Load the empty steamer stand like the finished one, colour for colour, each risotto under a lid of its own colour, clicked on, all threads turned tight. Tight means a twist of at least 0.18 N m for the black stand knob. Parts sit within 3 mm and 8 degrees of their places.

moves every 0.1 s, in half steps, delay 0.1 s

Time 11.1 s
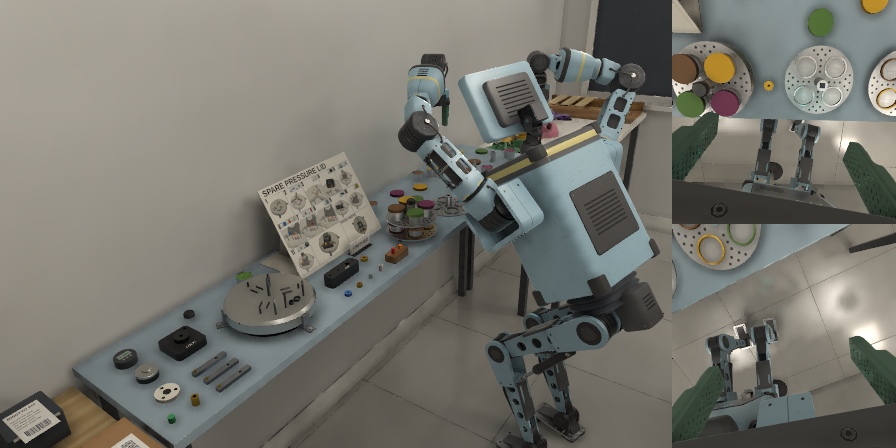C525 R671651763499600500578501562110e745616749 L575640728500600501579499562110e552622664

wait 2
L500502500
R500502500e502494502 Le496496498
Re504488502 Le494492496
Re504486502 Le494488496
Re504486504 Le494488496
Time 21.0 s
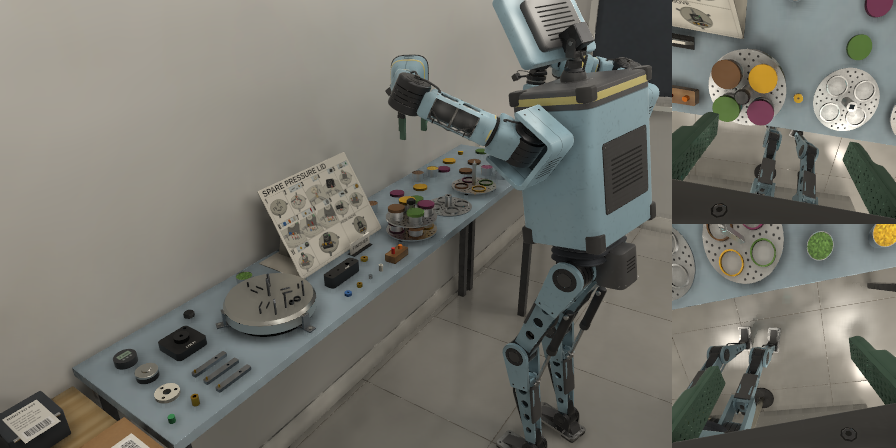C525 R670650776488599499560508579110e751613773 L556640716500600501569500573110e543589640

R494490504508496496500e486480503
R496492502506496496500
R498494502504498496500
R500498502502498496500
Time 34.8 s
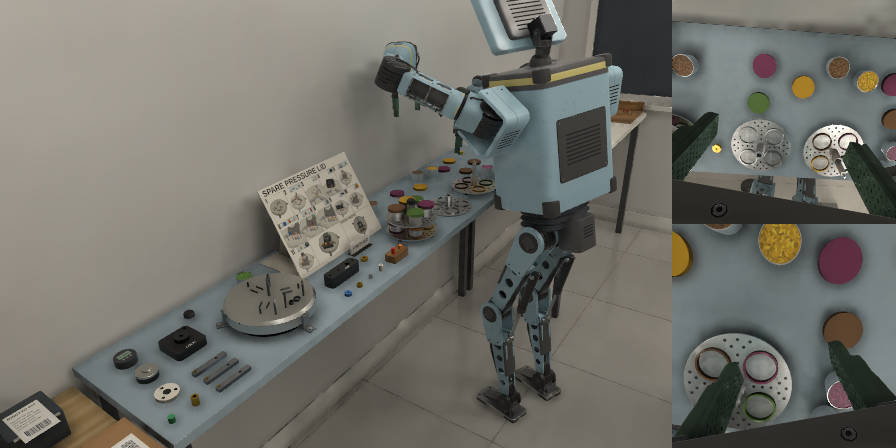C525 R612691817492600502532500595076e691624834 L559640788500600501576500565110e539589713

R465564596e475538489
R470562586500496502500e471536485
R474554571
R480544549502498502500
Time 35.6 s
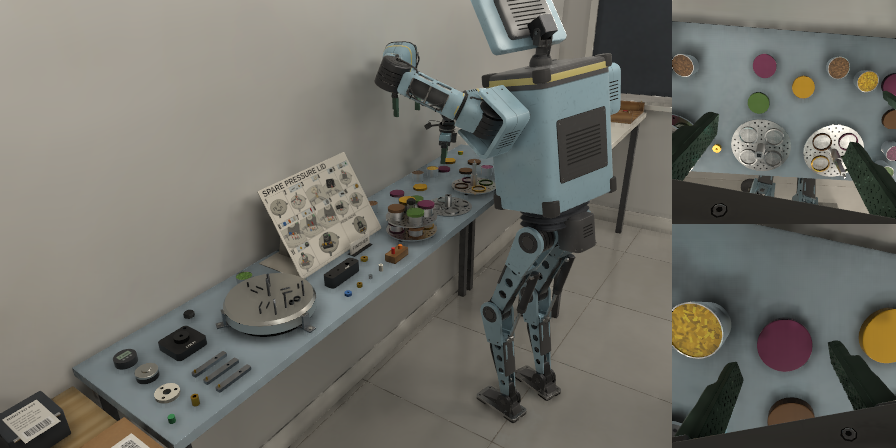C525 R604710842492600502528500596076e682636829 L559640788500600501576500565110e539588713

hold
R500520500
R500538500
R500546500
R500540502
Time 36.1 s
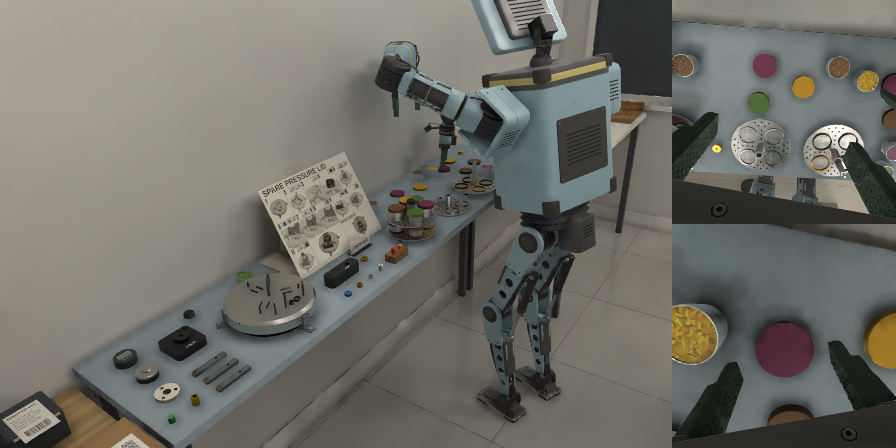C525 R603715842492600503528500596076e681640828 L559640788500600500576500565110e539588713

R500530500
R500516500
R498506498
hold
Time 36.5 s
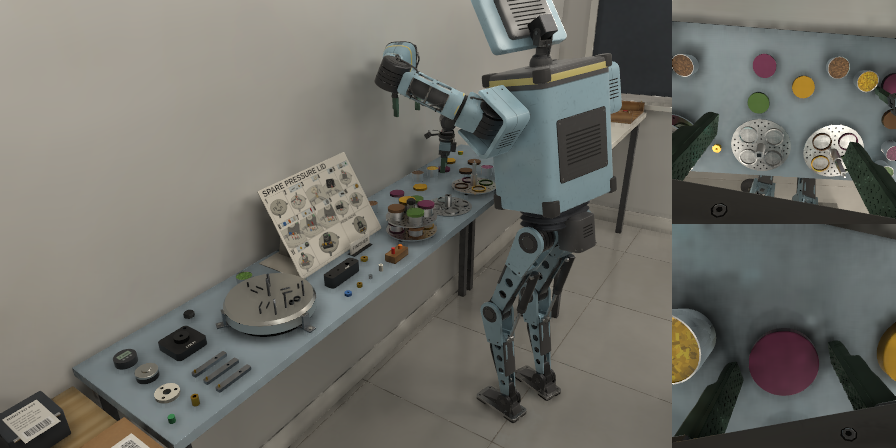C525 R603720842492600503528500596076e680643827 L559640788500600501576500565110e539588713

hold
R502500500500500500471
hold
hold
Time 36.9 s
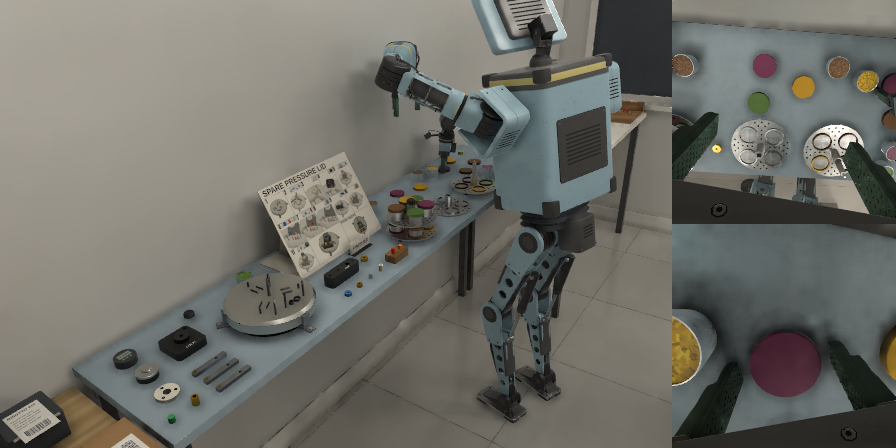C525 R603721842492600503528500596075e680643827 L559640788500600501576500565110e539588713

hold
hold
hold
R500482500
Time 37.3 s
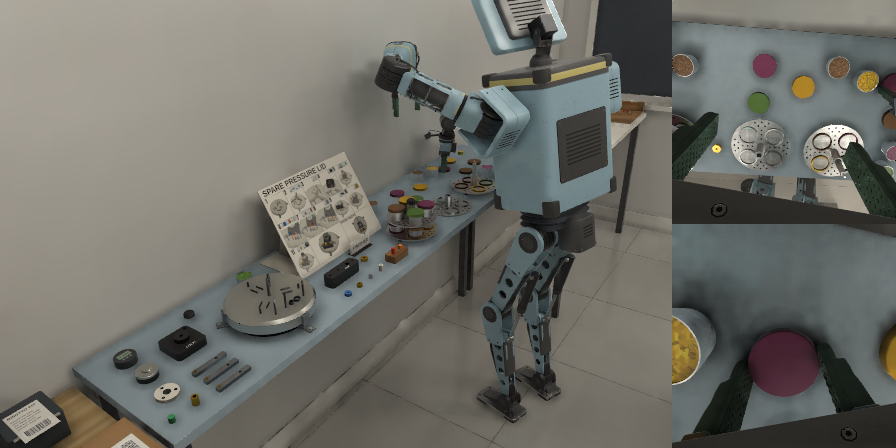C525 R604721842492600503528500596057e680643827 L559640788500600501576500565110e539588713

R502462502
R506438504e517460517
R516426505500502500500e525452521
R535424512500504500500e541454524
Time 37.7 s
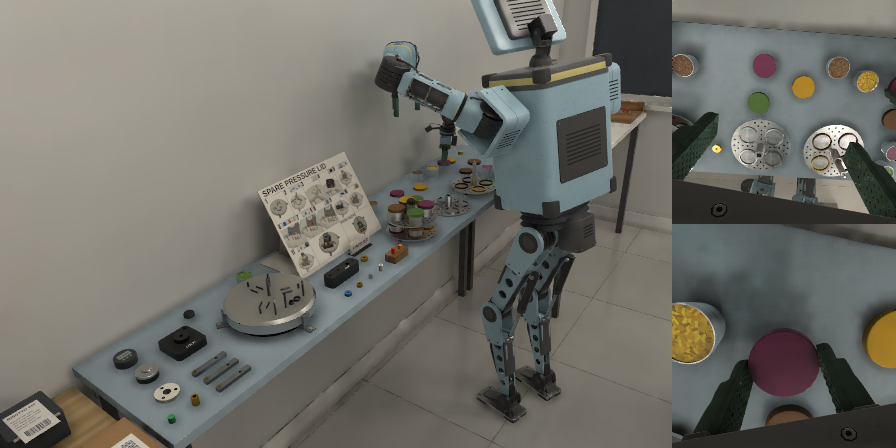C525 R605709843491600503529500596057e684635830 L559640788500600500576500565110e539589713

R551430517498506500500e557460525
R573450524498506500500e573470526
R590466530500508498500e587476524
R602482535500510498500e597484519
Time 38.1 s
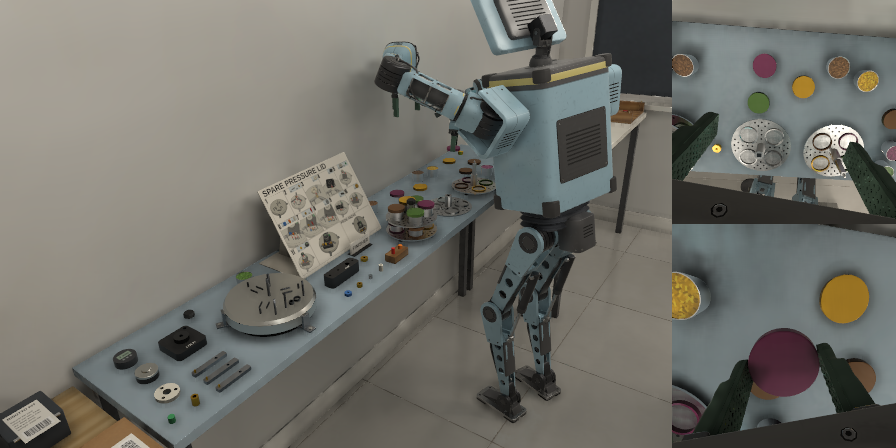C525 R620697848491600503534500594057e700628836 L559640788500600501576500565110e539589713

R610494535498510500500e603492511
R612500536498510500500e606494505
R612498536500510500500
R612504534500512498500
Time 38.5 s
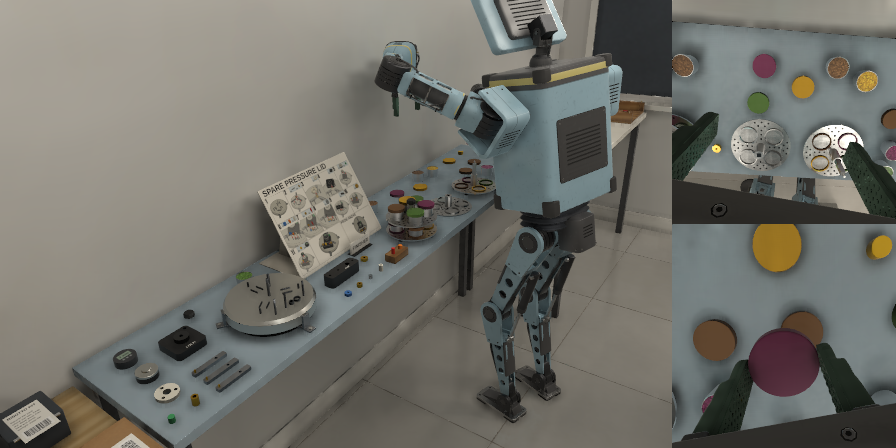C525 R641696855491600504540500592057e717627837 L560640788500600501576500565110e539588713

R612498538500512500500
R610500539500510500500
R608502535500510498500e583492476
R598500531500508498500e569490477
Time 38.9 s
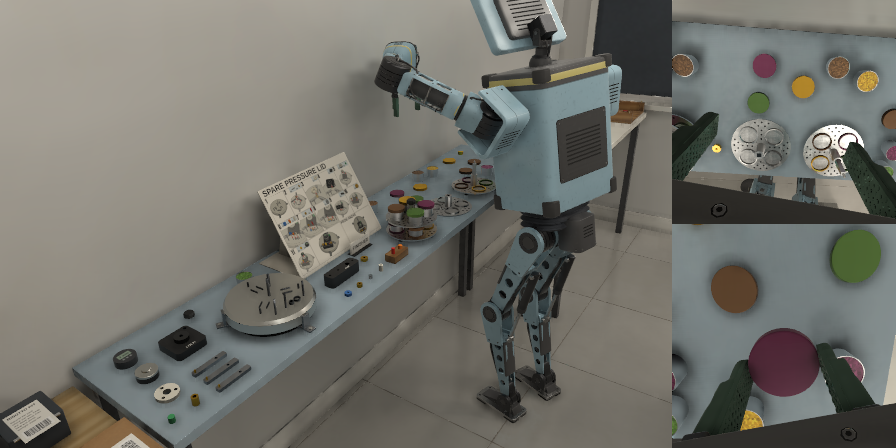C525 R665696863492600504547500588057e738627834 L560640788500600501576500565110e539589713

R581498528500508500500
R559502521
R539500514500504500500
R520500507
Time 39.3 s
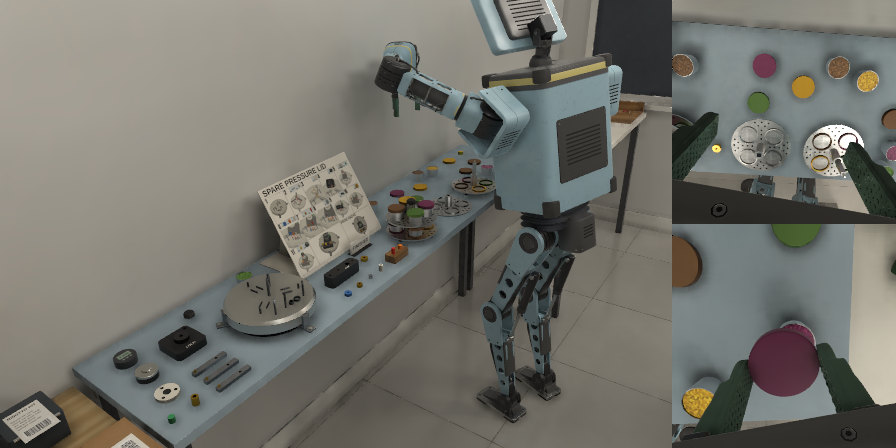C525 R681696868492600505551500586057e751626829 L560640788500600501576500565110e539589713

hold
hold
hold
hold
R500518500
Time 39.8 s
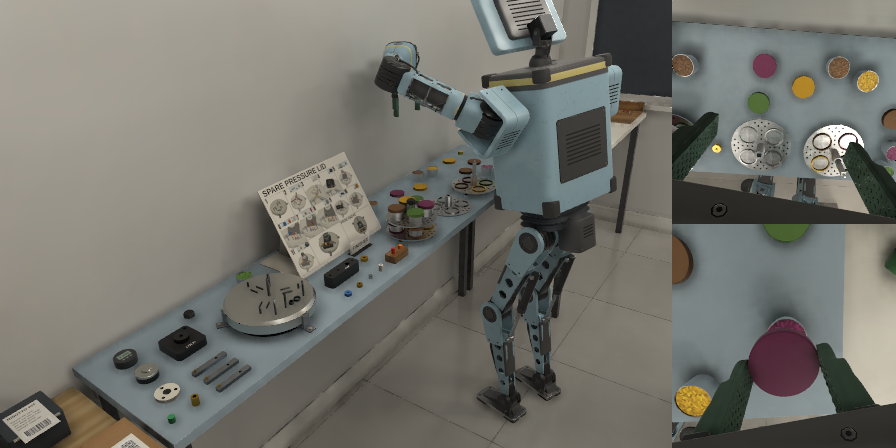C525 R683696868492600505552500585057e752626828 L559640788500600501576500565110e539589713

R502538500
R502554500
R502558502
R502552500
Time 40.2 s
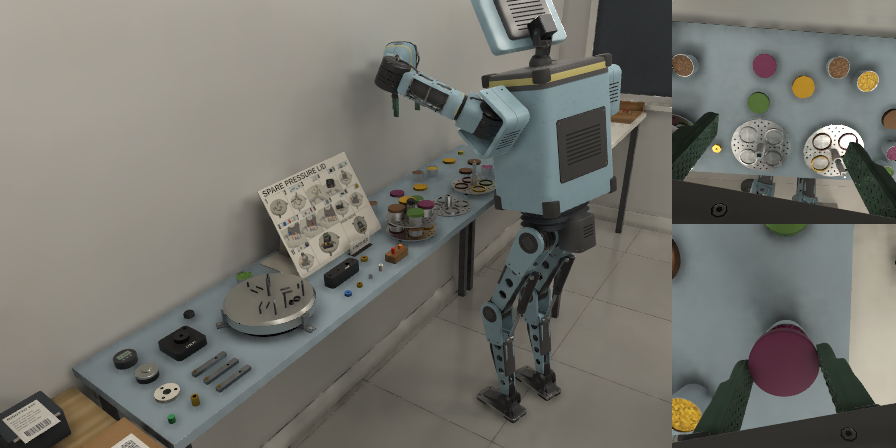C525 R683705869492600505552500585057e751628829 L559640788500600501576500565110e539589713

R500540498
R500530500
R500522500
R500520498e492500502
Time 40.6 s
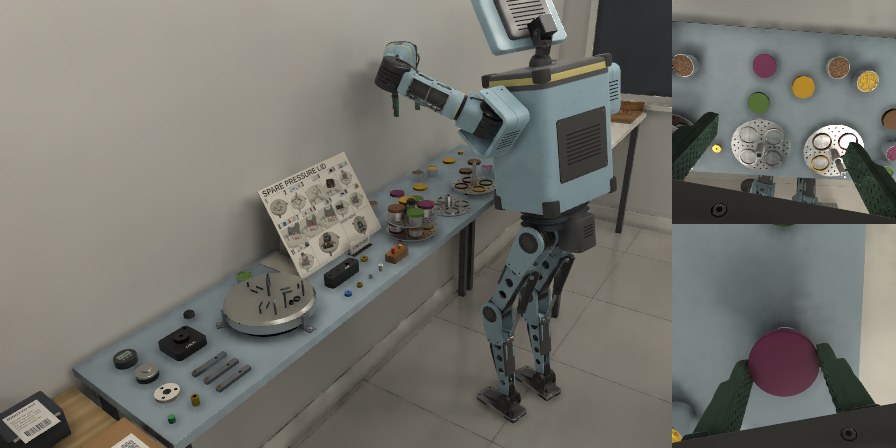C525 R683713869493600505552500585057e750632829 L559640788500600501576500565110e539589713

R500518500
R500524500
R500526500
R500526500
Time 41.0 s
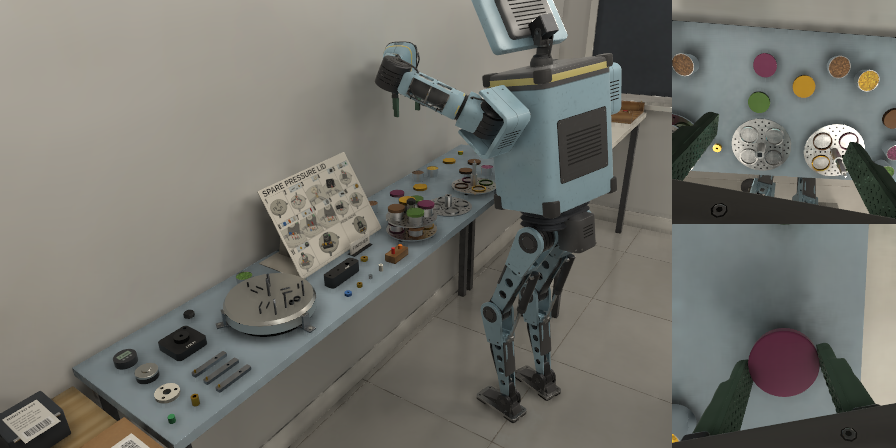C525 R683713869492600505552499585057e749631829 L560640787500600501576500565110e539588713

hold
hold
R500508500
R500486498
R496452496
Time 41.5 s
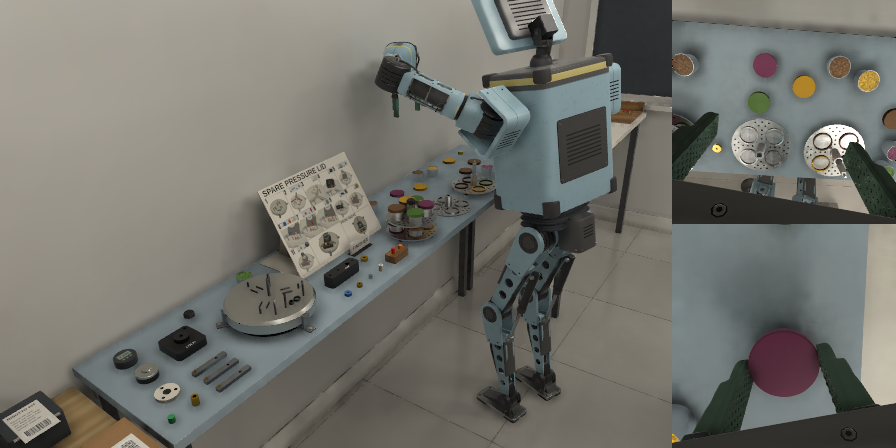C525 R683713869492600505552500585057e749632829 L559641788500600500576500565110e539589713

R492420492
R483414481500502500500
R472424467500504500500
R460444454500506500500
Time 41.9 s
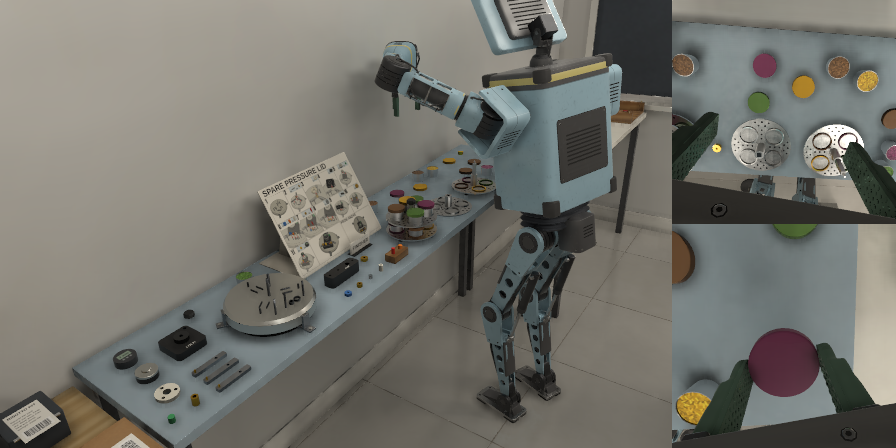C525 R680698865492600505553500585057e752627829 L560640788500600501576500565110e539588713

R449466440500508498500e477484511
R434488427500508500500e461490518
R426502416500508500500e449498521
R423512410498508500500e439506523
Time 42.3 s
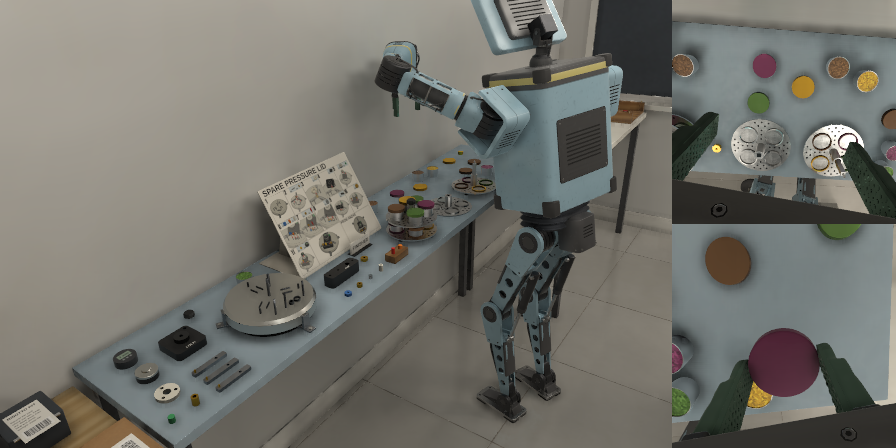C525 R666692849493600506558499581057e744624832 L559640788500600500576500565110e539588713

R421514410498510500500e431508521
R421516410500510500500e421512520
R420510412500510502500e415508516
R421510410500510502500
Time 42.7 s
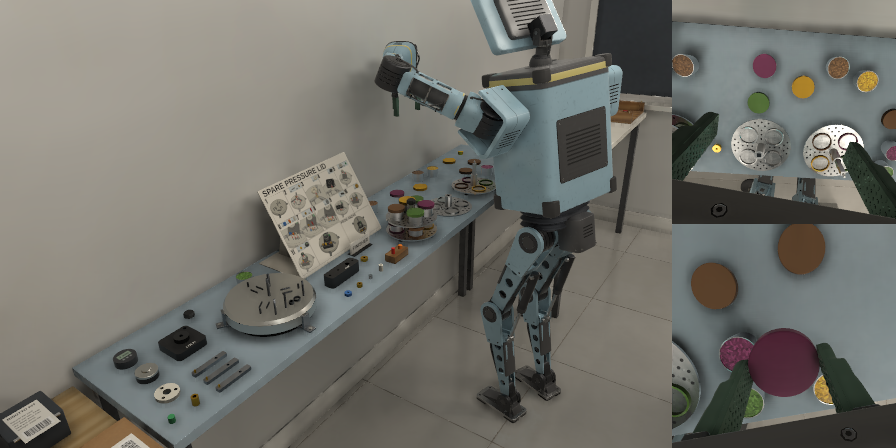C525 R651694832494600506563499577057e732626835 L560640788500600501576500565110e539588713

R423508410500510500500
R424504412500508500500
R424502414500508502500e396508493
R432500423500508502500e405504489
